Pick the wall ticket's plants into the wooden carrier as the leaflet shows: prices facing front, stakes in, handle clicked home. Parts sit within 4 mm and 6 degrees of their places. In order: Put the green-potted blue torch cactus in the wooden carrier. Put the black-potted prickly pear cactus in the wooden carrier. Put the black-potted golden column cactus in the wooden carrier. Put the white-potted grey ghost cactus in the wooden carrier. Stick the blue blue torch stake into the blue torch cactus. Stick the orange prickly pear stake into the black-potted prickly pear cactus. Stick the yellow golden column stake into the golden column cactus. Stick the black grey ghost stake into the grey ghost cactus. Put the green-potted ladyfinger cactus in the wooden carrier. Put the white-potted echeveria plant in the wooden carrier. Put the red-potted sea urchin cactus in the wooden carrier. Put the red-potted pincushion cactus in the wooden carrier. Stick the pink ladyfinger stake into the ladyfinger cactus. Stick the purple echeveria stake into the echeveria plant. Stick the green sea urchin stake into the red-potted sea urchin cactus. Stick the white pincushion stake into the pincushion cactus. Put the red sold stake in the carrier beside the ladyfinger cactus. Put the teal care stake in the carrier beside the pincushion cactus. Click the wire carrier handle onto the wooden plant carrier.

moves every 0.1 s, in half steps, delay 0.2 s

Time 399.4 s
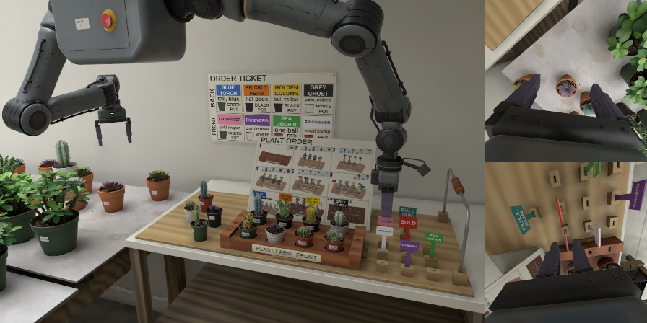C515 R598608500500600500463500407026e560483465 L377572598500600500408500461094e345532518

R500512500
hold
R501500498
R500500500500500500474
hold
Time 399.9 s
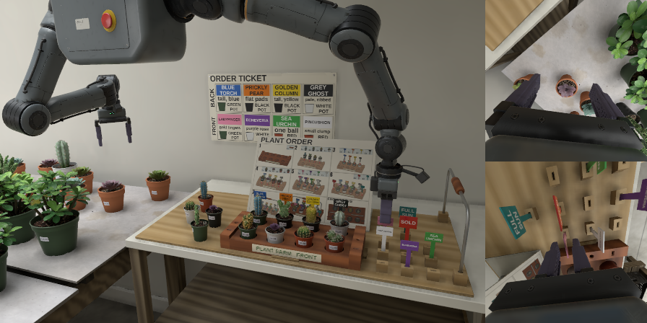C515 R598612500500600500463500407026e560486468 L377572598500600500408500461094e345532518

R500500500
hold
hold
hold
R500498500
R501484498
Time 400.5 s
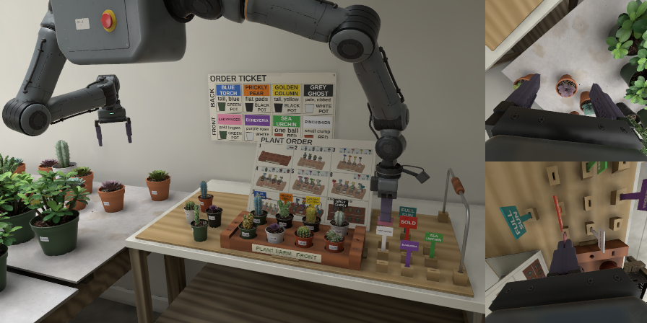C515 R598612501500600500463500407001e560486468 L377572598500600500408500461094e345532518

R501464498
R501444498
R500428500
R495412502
R486406503
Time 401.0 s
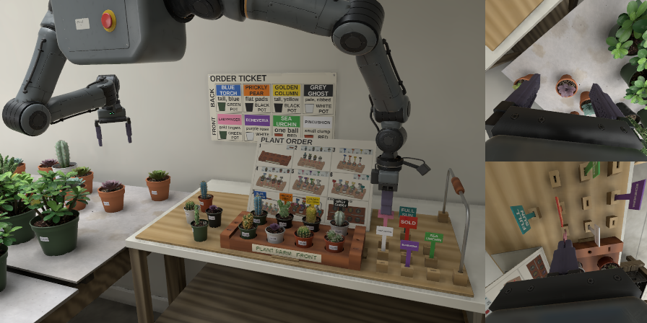C515 R598605500500600500463500407001e561481464 L377572598500600500408500461094e345532518

R459418506
R429438511
R409464514
R402486516
R397496518
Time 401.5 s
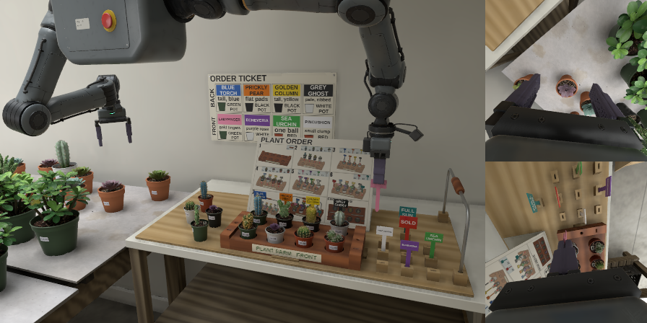C515 R586582502501600500463500407001e559467449 L377572598500600500408500461094e345532518

R397500518
R397502516
R395502516
R395500516
R397500518
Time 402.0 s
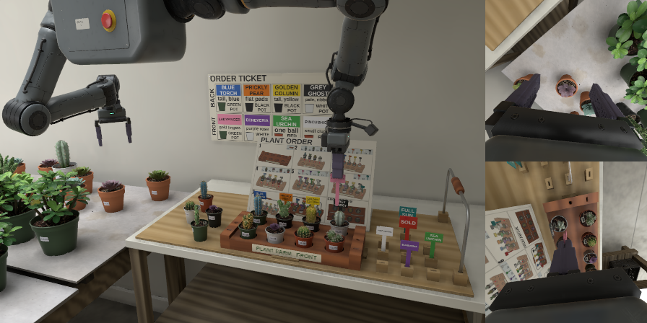C515 R558581507501600500463500407001e558467448 L377572598500600500408500461094e345532518

R397500518
R397500516e511526538
R397502516
R399502517
R396508514
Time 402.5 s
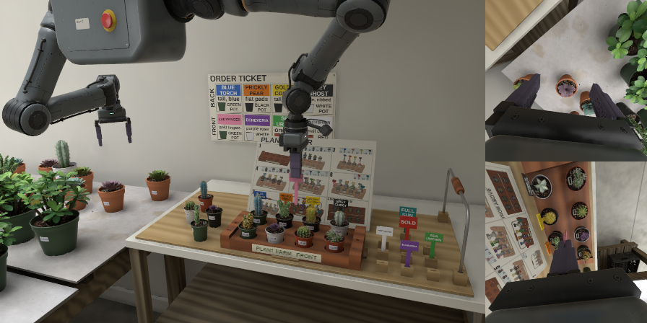C515 R532581511500600500463500407001e560472454 L377572598500600500408500461094e345532518

R401518513
R418538512
R440554505
R466552500
R485538499
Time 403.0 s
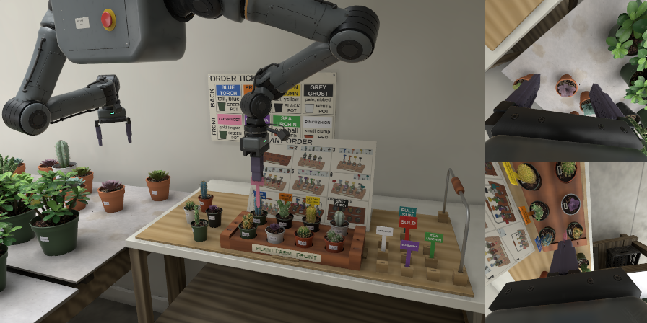C515 R504587515500600500463500407001e559491474 L377572598500600500408500461094e345531518

R498520499
hold
hold
hold
R502500501e504496506
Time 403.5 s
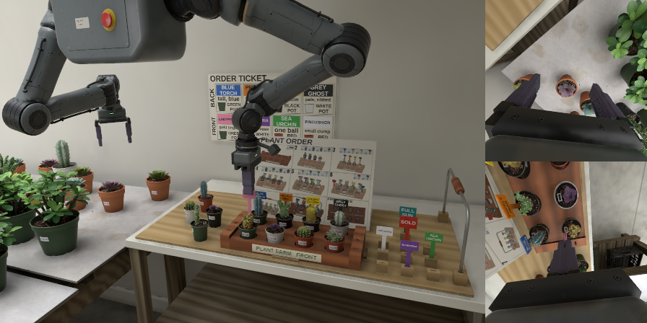C515 R501594515500600500463500407001e557494474 L377572598500600500408500461094e346532517

R500504500
R497508501
R497512501
R500512500
R500510500
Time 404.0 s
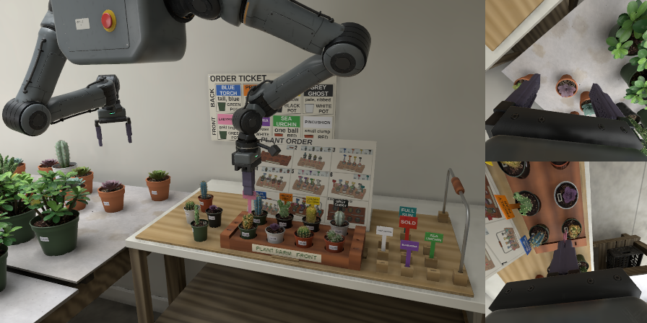C515 R500595515500600500463500407001e558495475 L377572598500600500408500461094e345532518

R500510500
R500512500
R501512498
R498512499
R498510499
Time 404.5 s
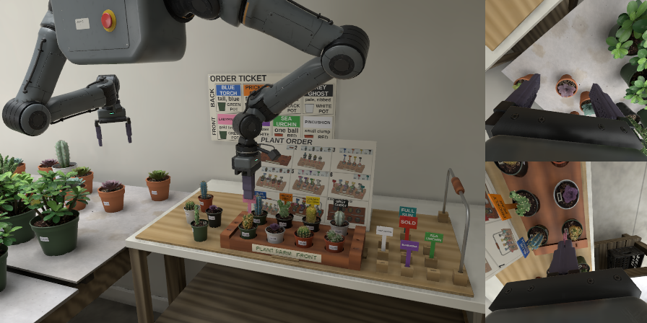C515 R501599515500600500463500407001e557496475 L377572598500600500408500461094e345532518

R500510500
R502512501
R500512500
R498510499
R500510500
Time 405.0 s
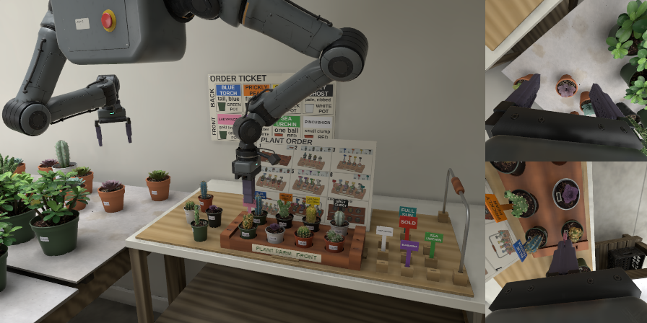C515 R501601515500600500463500407001e556497475 L377572598500600500408500461094e345532518

hold
R500502500
hold
hold
R500500500500500500510
R500500500500500500508
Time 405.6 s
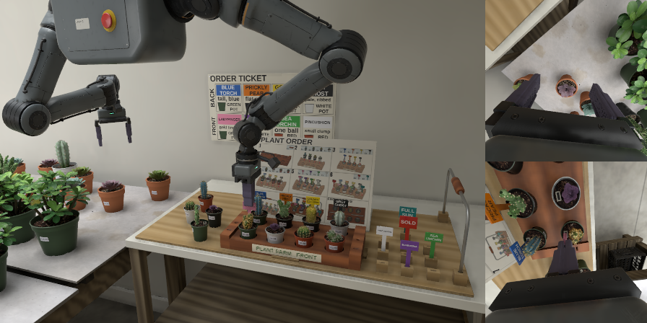C515 R500603515500600500463500407001e556498475 L377572598500600500408500461094e345532518

hold
hold
R500498500
R505486498
R513472494500500500518
R537470482
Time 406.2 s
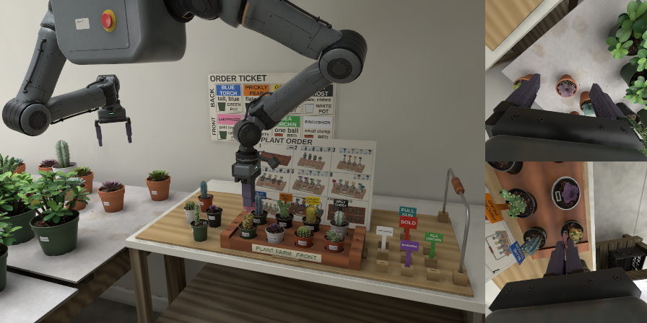C515 R501602515500600500463500407008e556497475 L377572598500600500408500461094e345532518

R563474469
R582484459
R587496456
R590500455
R590500455
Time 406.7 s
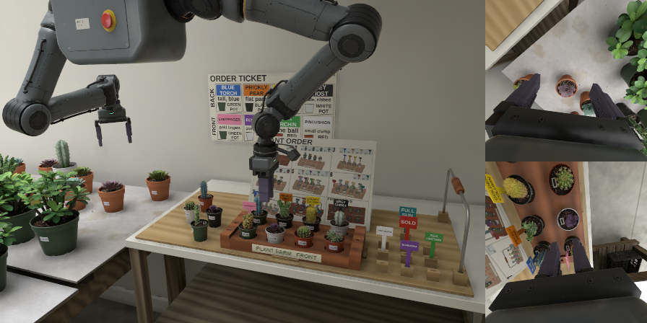C515 R516597507500600500463500407026e559486463 L377572598500600500408500461094e345532518

R591500453
R590500455
R590500455
R591500453
R590500455
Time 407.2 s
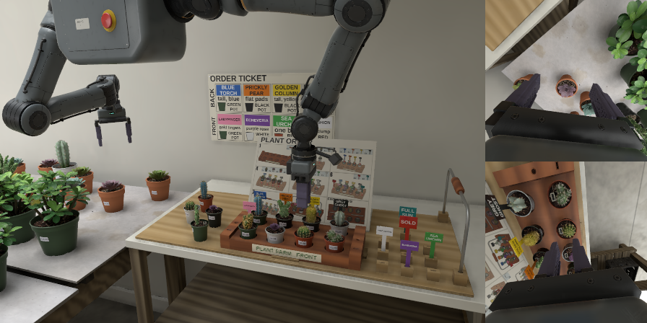C515 R541597495500600500463500407026e557472448 L377572598500600500408500461094e345532518

R590500455
R590500455
R590500455
R590500455
R591498453
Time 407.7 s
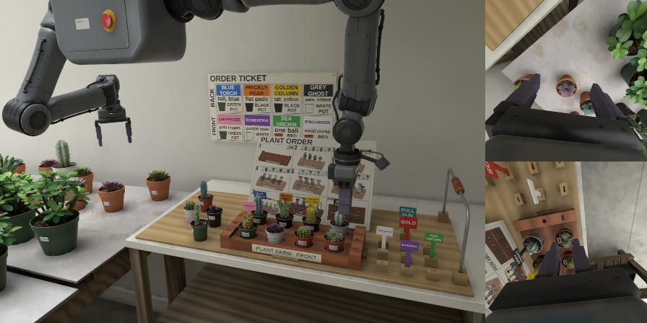C515 R568597481500600500463500407026e555464442 L377572598500600500408500461094e345532518

R589498453
R588502454
R582510459
R574518464
R548524476
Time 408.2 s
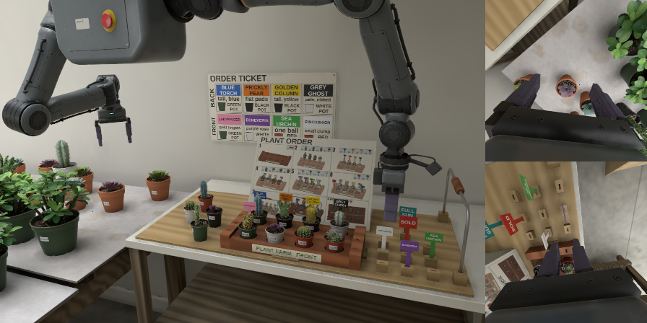C515 R591597469500600500463500407026e556465443 L377572598500600500408500461094e345532518

R523528490
R506520496
hold
hold
hold
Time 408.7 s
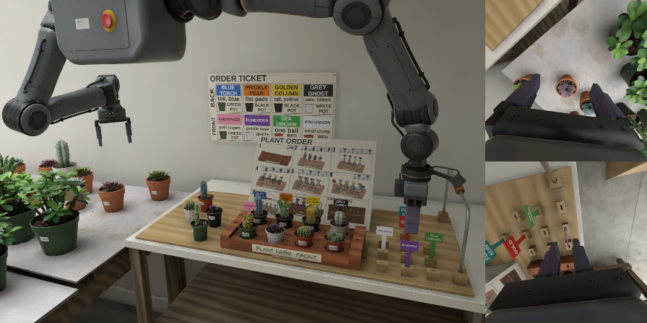C515 R600603465500600500463500407026e557473448 L377572598500600500408500461094e345532518

R499514502
R500526500
R498532499
R500532500
R500530500
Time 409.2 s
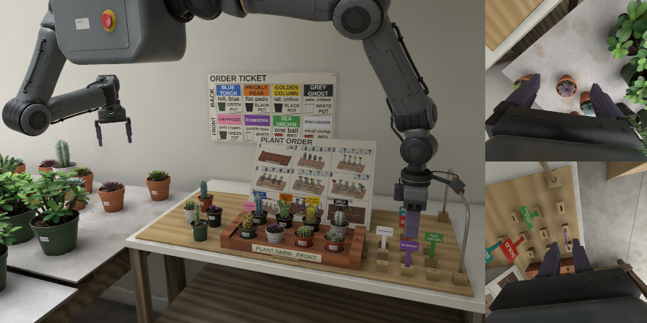C515 R600607465500600500463500407026e557476450 L377572598500600500408500461094e345532518

R500524500
R500514500
hold
hold
R500500500500500500474
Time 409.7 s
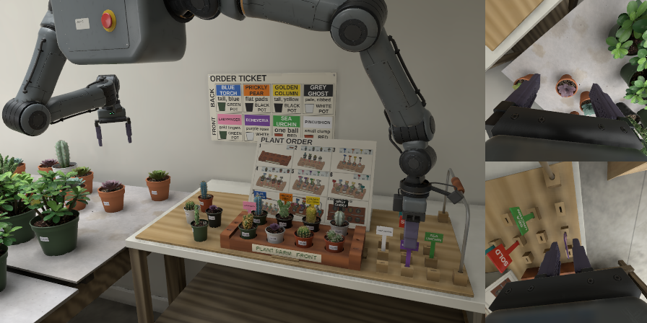C515 R600613465500600500463500407026e557481453 L377572598500600500408500461094e345532518

hold
hold
hold
hold
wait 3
R498496499
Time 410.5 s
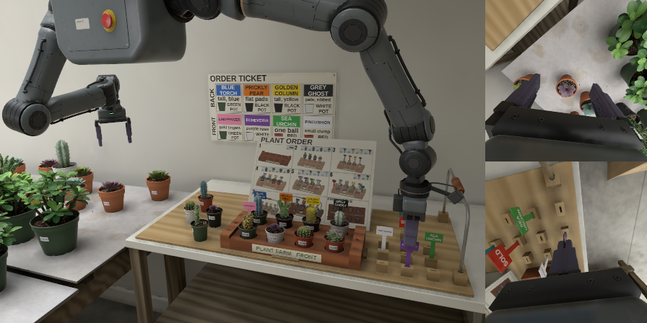C515 R600613465500600500463500407001e557481453 L377572598500600500408500461094e345532518

R498482499
R501462498
R501440498
R497424501
R480416514
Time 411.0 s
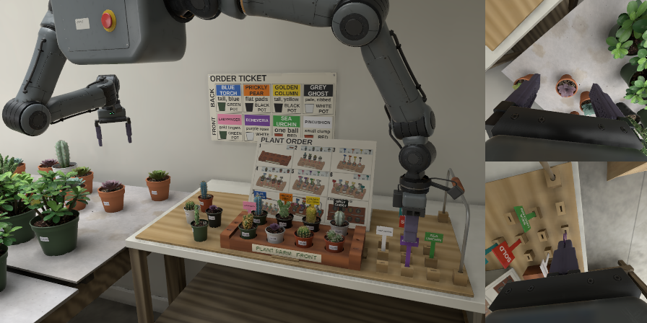C515 R599607465500600500463500407001e557474449 L377572598500600500408500461094e345532518

R456420526
R430444537
R414470546
R405490553
R405498553
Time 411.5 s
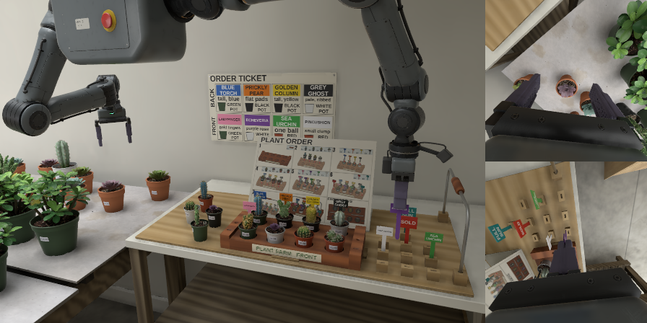C515 R588588471501600500463500407001e554458439 L377572598500600500408500461094e345532518

R405500553
R405500552
R405502552
R403502553
R405500553
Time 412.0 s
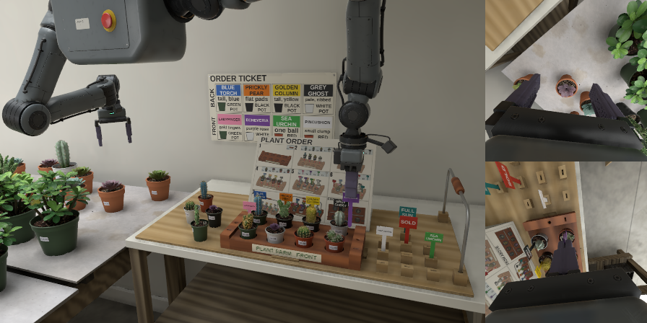C515 R564587484501600500463500407001e554458439 L377572598500600500408500461094e345532518

R405500553
R405502552
R406504550
R409512547e514558553
R420524540
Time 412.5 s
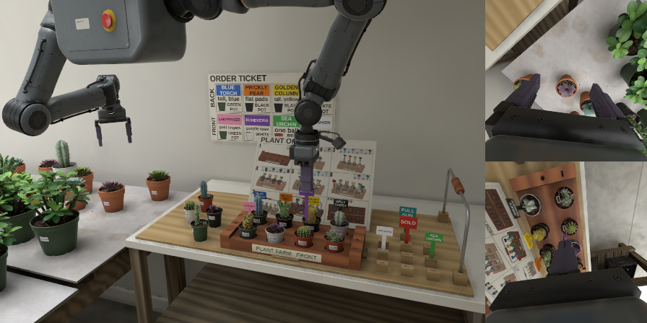C515 R538587499500600500463500407001e557468445 L377572598500600500408500461094e345532518

R450530526
R476532506
R494520500
hold
R500500500
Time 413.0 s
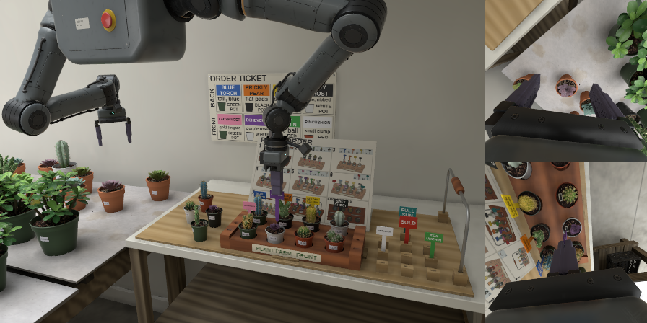C515 R520593507500600500463500407001e559481457 L377572598500600500408500461094e345532518

R501500498
hold
R500506500
R500510500
R500510500
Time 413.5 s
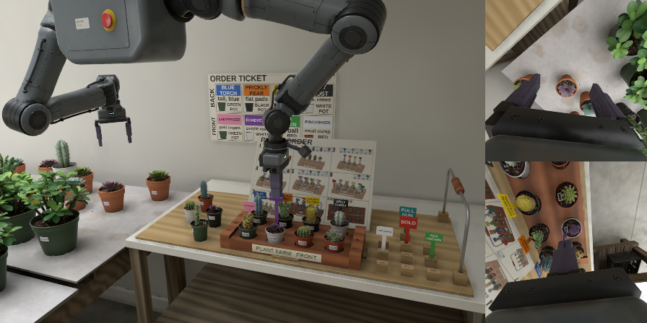C515 R520594507500600500463500407001e558482457 L377572598500600500408500461094e345532518

R501510498
R500512500
R500512500
R500510500
R500510500
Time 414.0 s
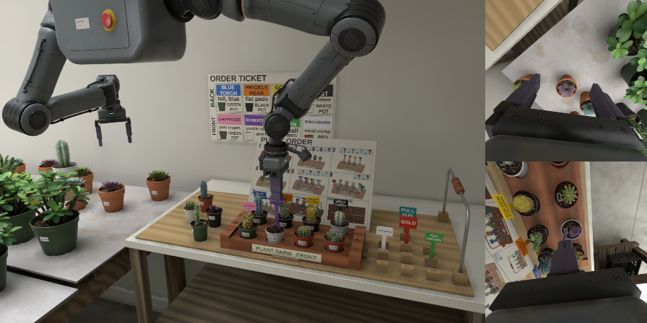C515 R520597507500600500463500407001e558483458 L377572598500600500408500461094e345532518

R499512502
R500512500
R500510500
R500510500
R500510500
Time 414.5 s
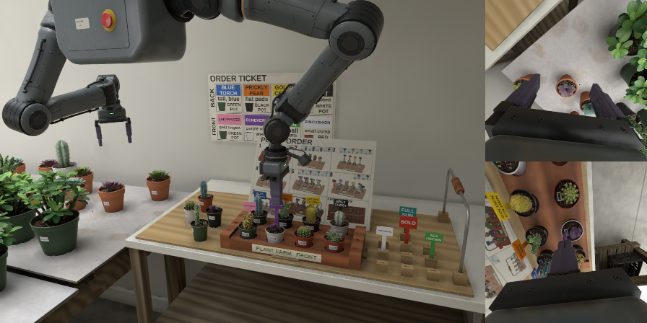C515 R520600507500600500463500407001e558485458 L377572598500600500408500461094e345532518

R500512500
R500512500
hold
hold
hold
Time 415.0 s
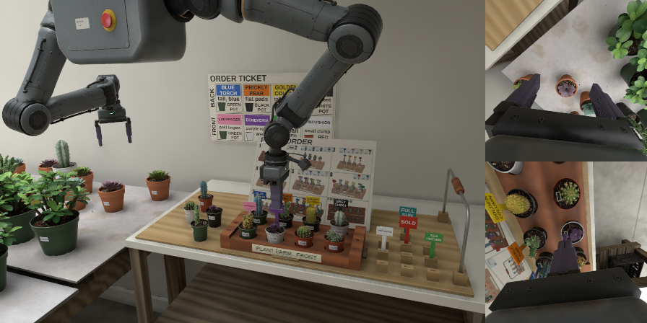C515 R520603507500600500463500407001e557487459 L377572598500600500408500461094e345532518

R502500501500500500510
R500500500500500500508
R500500500
hold
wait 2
R503494499
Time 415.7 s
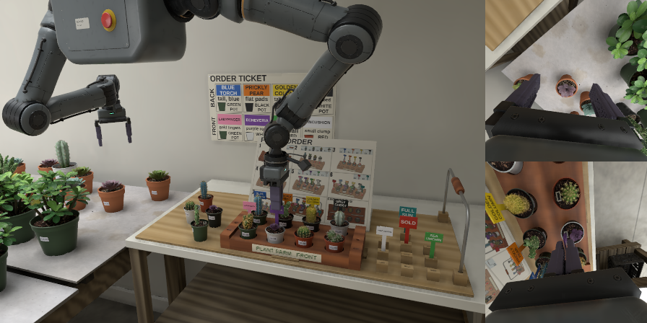C515 R520603507500600500463500407008e557487459 L377572598500600500408500461094e345532518

R507480498
R524470494500500500518
R553470484
R579478472
R591490469
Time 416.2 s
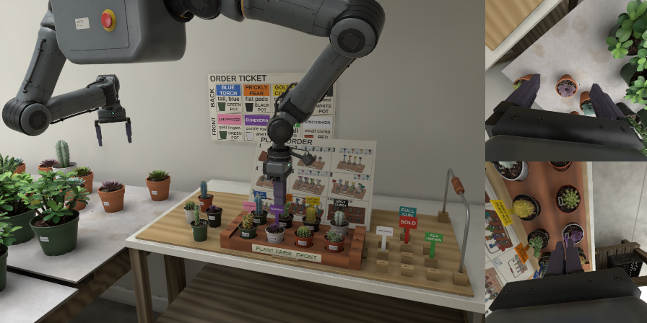C515 R526598506500600500463500407008e558481455 L377572598500600500408500461094e345532518

R597498471
R599500470
R598500467
R598500467
R598500469
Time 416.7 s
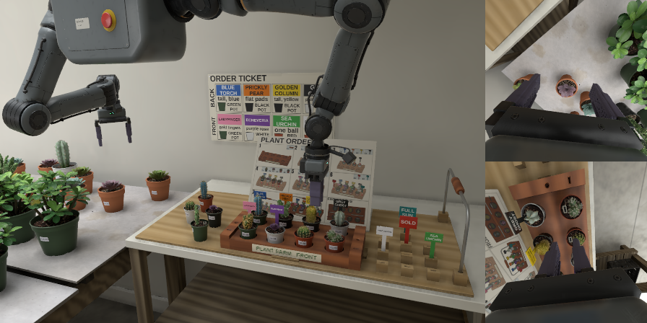C515 R553597497500600500463500407026e557470447 L377572598500600500408500461094e346532518

R598500467
R598500467
R598500469
R598500469
R598500469
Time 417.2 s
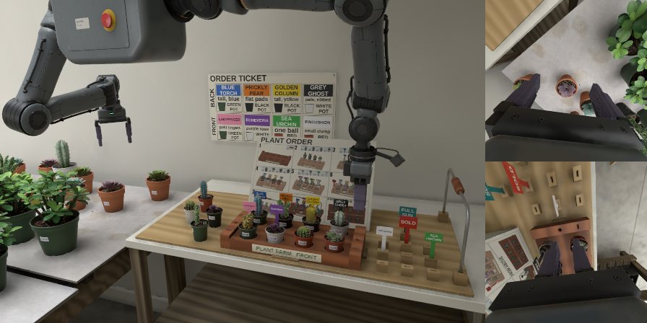C515 R580597487500600500463500407026e557469447 L377572598500600500408500461094e345532518

R598498469
R598500469
R596504468e508530540
R588512472e510538553
R573520477
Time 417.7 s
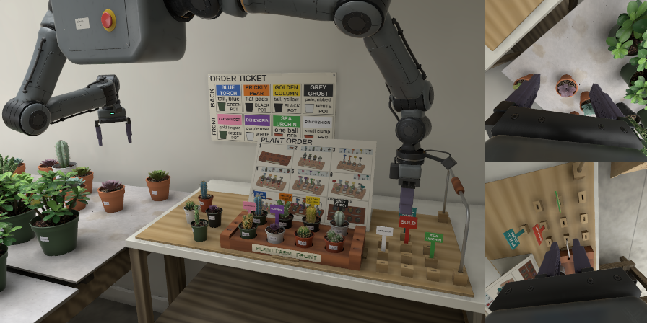C515 R607597479499600500463500407026e559476454 L377572598500600500408500461094e345532518

R542528484
R517526494
R506516496
hold
hold
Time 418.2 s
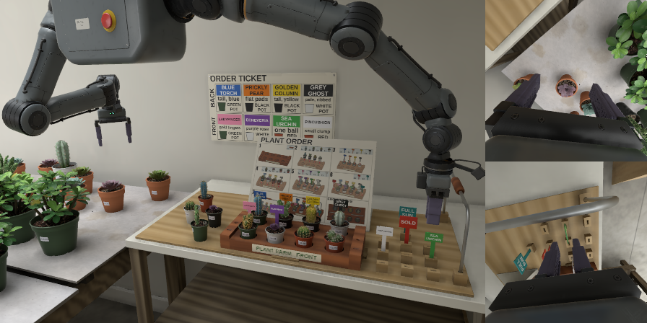C515 R618603475500600500463500407026e560486466 L377572598500600500408500461094e345532518

hold
R500512500
R499526497
R498534499
R498534499
R500530500
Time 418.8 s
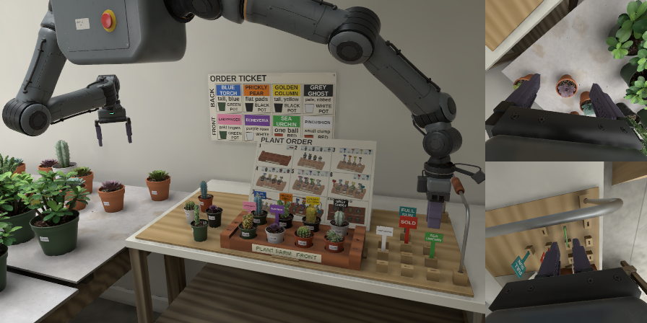C515 R618607475500600500463500407026e559490469 L377572598500600500408500461094e345532518

R500524500
R500514500
hold
hold
R501498498500500500474
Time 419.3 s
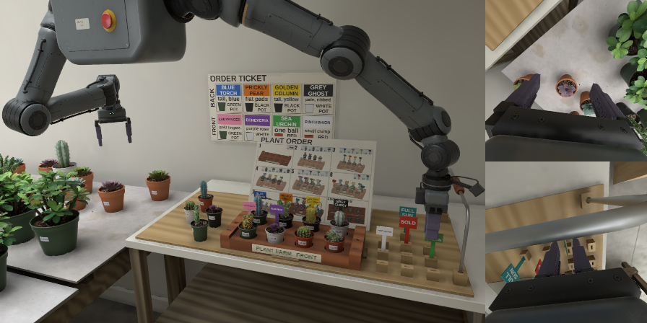C515 R618613475500600500463500407026e557496474 L377572598500600500408500461094e345532518

R500500500
hold
hold
hold
hold
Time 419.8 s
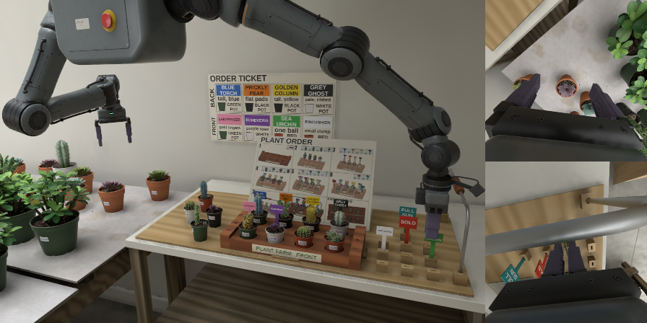C515 R618613475500600500463500407006e557496474 L377572598500600500408500461094e345532518

R501496498
R501482498
R501462498
R501440498
R496424499
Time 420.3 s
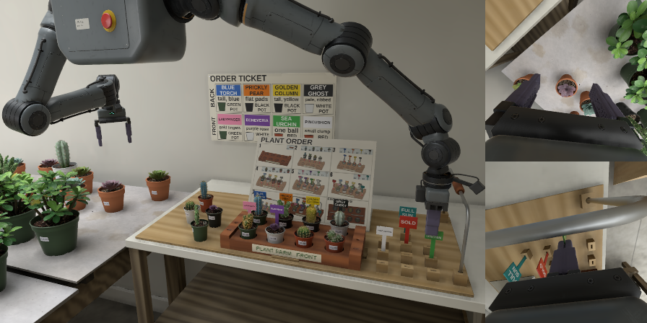C515 R618609475500600500463500407001e558491470 L377572598500600500408500461094e345532518

R485412505
R470410510
R443430519
R416456528
R399480534
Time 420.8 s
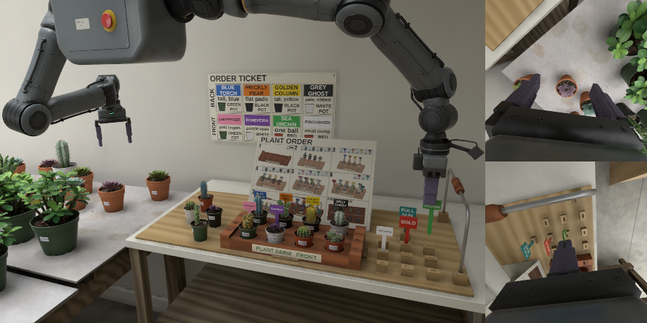C515 R611586477501600500463500407001e559470451 L378572598500600500408500461094e345532518

R397494533
R397500535
R397502533
R397502535
R399502534
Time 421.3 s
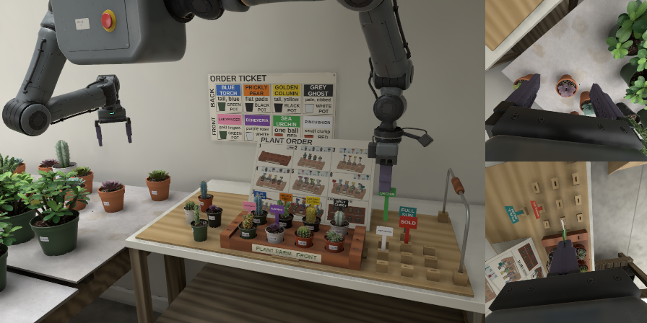C515 R586584485500600500463500407001e556462442 L377572598500600500408500461094e345532518

R398500532
R397500533
R397504533
R402510533
R410524528
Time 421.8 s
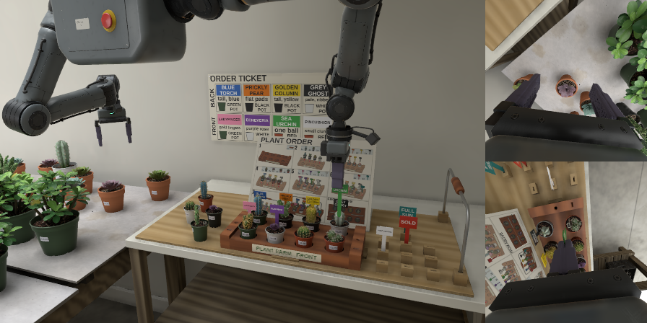C515 R555584495500600500463500407001e555462442 L377572598500600500408500461094e345532518

R424540520
R453544510
R482536502
R498520499
hold
